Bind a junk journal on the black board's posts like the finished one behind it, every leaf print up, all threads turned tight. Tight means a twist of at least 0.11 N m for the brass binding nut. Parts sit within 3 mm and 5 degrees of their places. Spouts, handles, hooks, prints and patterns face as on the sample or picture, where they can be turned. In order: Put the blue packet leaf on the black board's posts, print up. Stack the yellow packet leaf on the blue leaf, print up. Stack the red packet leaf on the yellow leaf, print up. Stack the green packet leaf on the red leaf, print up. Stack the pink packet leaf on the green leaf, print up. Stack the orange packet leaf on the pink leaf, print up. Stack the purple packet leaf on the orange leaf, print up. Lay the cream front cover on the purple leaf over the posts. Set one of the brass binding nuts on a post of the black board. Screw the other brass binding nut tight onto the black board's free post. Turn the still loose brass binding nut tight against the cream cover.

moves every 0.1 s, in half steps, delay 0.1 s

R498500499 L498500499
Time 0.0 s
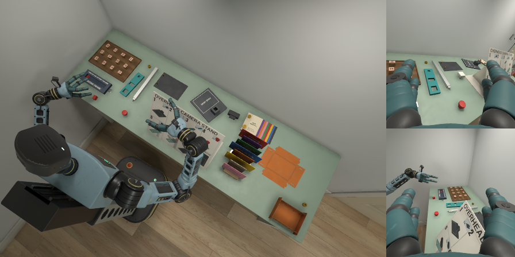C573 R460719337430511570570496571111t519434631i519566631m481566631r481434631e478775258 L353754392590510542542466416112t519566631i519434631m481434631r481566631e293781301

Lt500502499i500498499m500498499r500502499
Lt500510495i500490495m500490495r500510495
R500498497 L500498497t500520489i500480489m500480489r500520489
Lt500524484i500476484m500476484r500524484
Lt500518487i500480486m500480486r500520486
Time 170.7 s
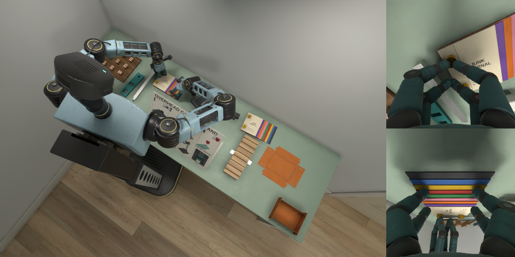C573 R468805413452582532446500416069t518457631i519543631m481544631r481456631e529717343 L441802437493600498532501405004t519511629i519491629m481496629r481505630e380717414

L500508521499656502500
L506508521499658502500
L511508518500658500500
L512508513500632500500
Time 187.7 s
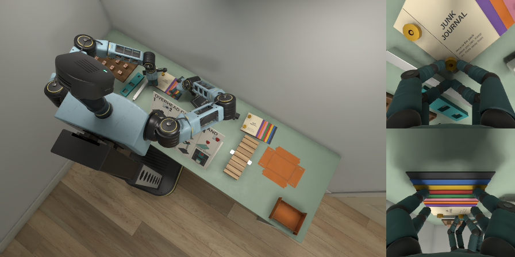C573 R468805413452582532446500416069t518458631i519543631m481544631r481456631e529717342 L431804424492600500495499400015t519516630i519485631m481495627r481506627e368713417

L508500518500650500500
L512500516500652500500
L517500514500652500500e511484502
L518500510500644500500
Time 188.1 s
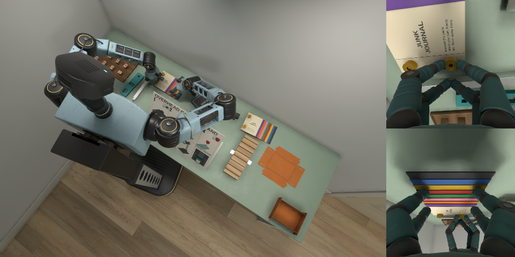C573 R468805413452582532446500416069t518458631i519543631m481544631r481456631e529717342 L433804427495600506421500439015t519516630i519485631m481495627r481506627e370711417

L513498506500602500500
L507498504500556500500
hold
L500500500
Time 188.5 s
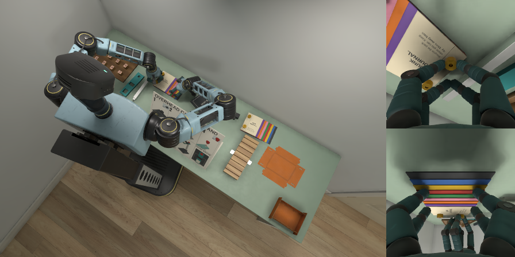C573 R468805413452582532446500416069t518458631i519543631m481544631r481456631e529717342 L435804428499600508401500489015t519516630i519485631m481495627r481506627e370710418

hold
hold
L500498500t500494498i501511496m500505498r500495498
L497496500500492500500t500501500i500500501m500499500r500499500
L491496498500452500500t500502500i500498500m500498500r500502500
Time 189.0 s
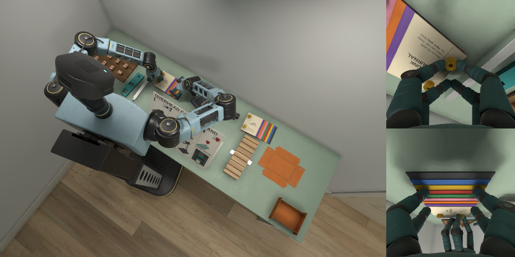C573 R468805413452582532446500416069t518458631i519543631m481544631r481456631e529717342 L435804428499600508401500490015t519516631i519485631m481494628r481506628e370710418

L486498495500408500500t500504500i500496500m500496500r500504500
L482500490500374500500r500504500
L482500487500358500500
L485500484500352500500m500493501r500506501
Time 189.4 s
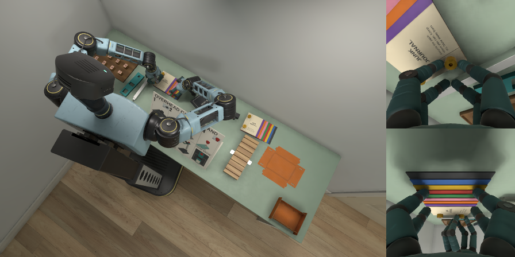C573 R468805413452582532446500416069t518458631i519543631m481544631r481456631e529717342 L433803427495600507418500443023t519520631i519481631m481491628r481510628e369711417

L489498482500350500500i500499499m500491502r500508502
L492500479499350502500i500499500m500491503r500508503
L496498478500350503500r500506502
L501498477502348501500i500499500m500496501e498506499
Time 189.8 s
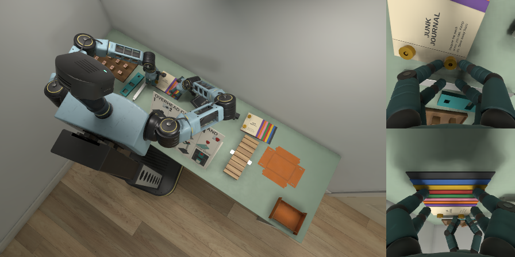C573 R468805413452582532446500416069t518458631i519543631m481544631r481456631e529717342 L431803424492600500489499401025t519521631i519480631m481482630r481518630e368713417

L507500480502348501500r500502501
L511500481500350500500
L514500483500350500500
L516498488500350500500r500501500
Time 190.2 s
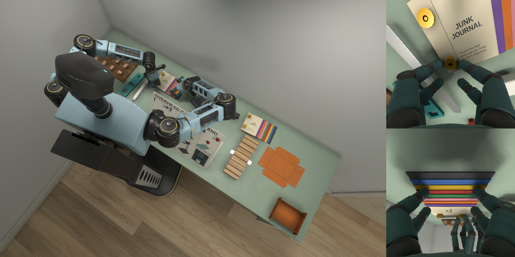C573 R468805413452582532446500416069t518458631i519543631m481544631r481456631e529717343 L432803421494600494568500427025t519521631i519479631m481479631r481520631e367715417

L521498492500350500500
L521500497500350500500
L521500500500350500500
L520500504499348502500
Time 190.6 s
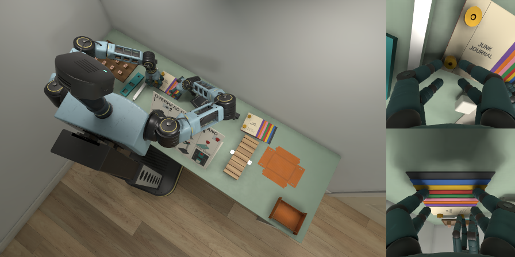C573 R468805413452582532446500416069t518458631i519543631m481544631r481456631e529717343 L436803419500600492600500503025t519521631i519479631m481479631r481521631e366717416

L519500509499348502500
L517500514500350500500
L514500517502350501500e498504499
L510498519502350501500
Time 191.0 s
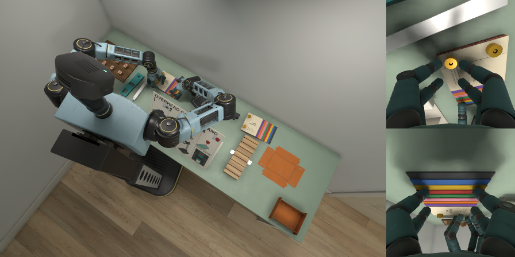C573 R468805413452582532446500416069t518458631i519543631m481544631r481456631e529717343 L439803421506600494563500578025t519521631i519479631m481479631r481521631e365719416

L506498521500350500500
L500498521500348500500
L494500522500348500500
L490500521500348500500
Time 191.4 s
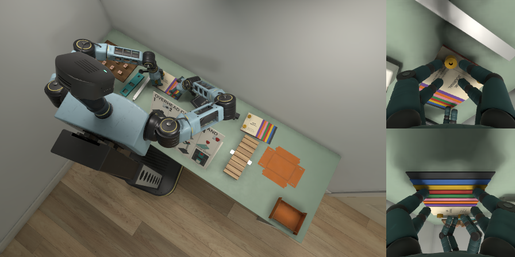C573 R468805413452582532446500416069t518458631i519543631m481544631r481456631e529717343 L440803424508600501482500598025t519521631i519479631m481479631r481521631e365720415

L487500518500350500500
L484498515502350501500e498510496
L482500511502358501500e498510496
L486500507502396501500e500506497
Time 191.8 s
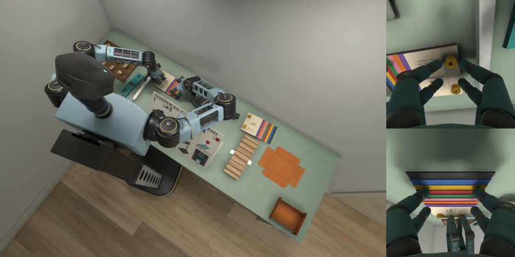C573 R468805413452582532446500416069t518458631i519543631m481544631r481456631e529717343 L438802428504600507414500551025t519521631i519479631m481479631r481521631e364722415

L492500503500442500500
hold
hold
hold
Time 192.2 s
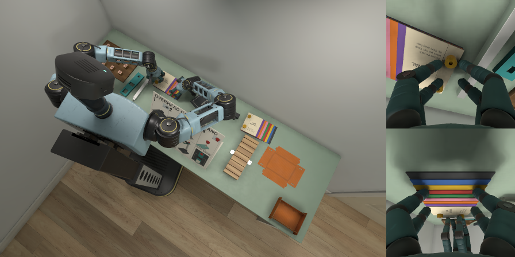C573 R468805413452582532446500416069t518458631i519543631m481544631r481456631e529717343 L436802428501600508402500519025t519521631i519479631m481479631r481521631e364723415

hold
Lt500496500i500505500m500504500r500495500
hold
Lt500496500r500495500
Lt500496500i500505500m500504500r500495500
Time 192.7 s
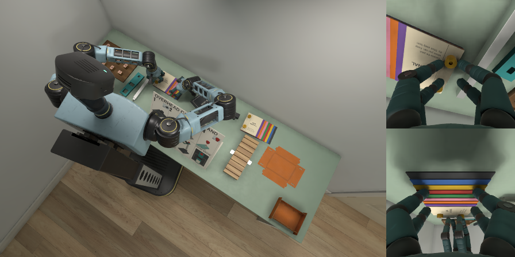C573 R468805413452582532446500416069t518458631i519543631m481544631r481456631e529717343 L436802428501600508402500518019t519517631i519483631m481482631r481517631e364723415

Lt500501500i500500501m500504500r500495500
Li500499500m500504500r500495500
Lm500504500r500495500
Li500500499m500504500r500495500
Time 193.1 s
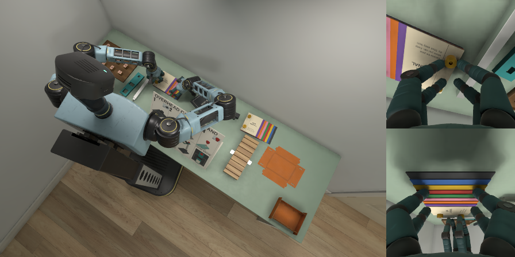C573 R468805413452582532446500416069t518458631i519543631m481544631r481456631e529717343 L436802428501600508402500518019t519518631i519483632m481486631r481512631e364723415

Lm500504500r500495500
Lm500504500r500495500
Lm500504500r500496500
Lm500504500
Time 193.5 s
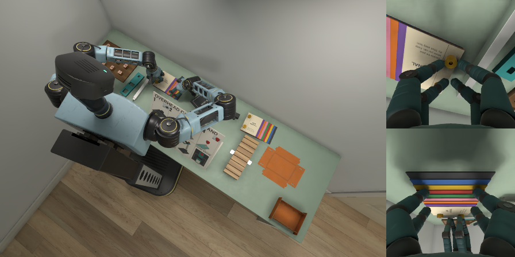C573 R468805413452582532446500416069t518458631i519543631m481544631r481456631e529717343 L436802428501600508402500518019t519518631i519483631m481491631r481506631e364723415

Lm500504500
Lt500495499i500508498m500507497r500491496
Lt500483493i500526488m500524485r500474484
Lt500499500i500501500m500503499r500497499
Lt500498500i500504499m500508497r500492497
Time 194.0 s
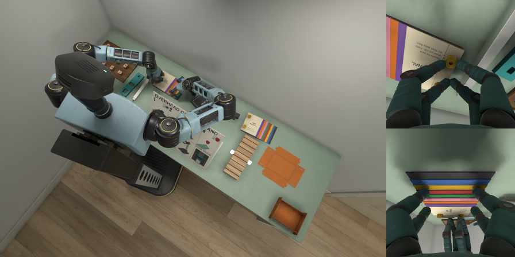C573 R468805413452582532446500416069t518458631i519543631m481544631r481456631e529717343 L437802428502600508402500518004t519511628i519491628m481494630r481504631e364723415

Lt500500501i500502499m500510496r500490495
L498504499t500498500i500504499m500513495r500488494
L498504499502502501500t500498499i500506498m500514494r500486493
L503506497503528500500t500497499i500507497m500515493r500485493
L508508494500572500500t500496499i500509497m500516493r500484492
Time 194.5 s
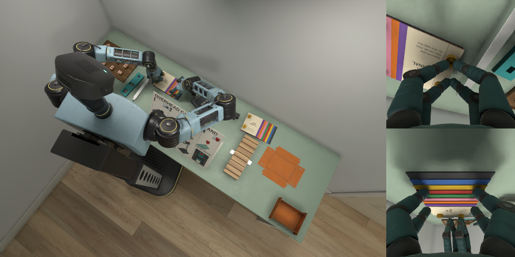C573 R468805413452582532446500416069t518457631i519543631m481544631r481456631e529717343 L437802428502600508402500522004t519511629i519490629m481494631r481505631e364723415

L514510491500612500500t500495498i500510496m500517491r500482491
L515510486500636500500t500494498i500511496m500518491r500481490
L513510482500646500500i500512495m500519490r500480489
L510510479500650500500t500493497i500513494m500520489r500479488
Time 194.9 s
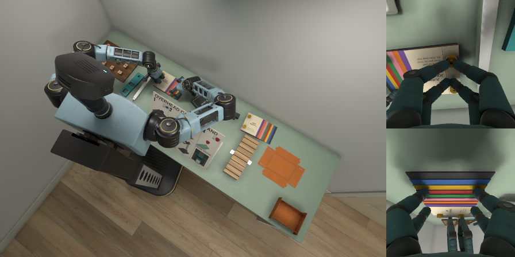C573 R468805413452582532446500416069t518457631i519543631m481544631r481456631e529717343 L439802426506600505438500578004t519511629i519491629m481494631r481505631e365721415

L506510478500652500500t500492497i500514493m500521488r500478487e505486504
L501510477498652499500t500491496i500515492m500523487r500477486e505486504
L496508478498652499500t500490496i500516492m500524486r500476485
L492508479498652499500t500489495i500517491m500525485r500475484
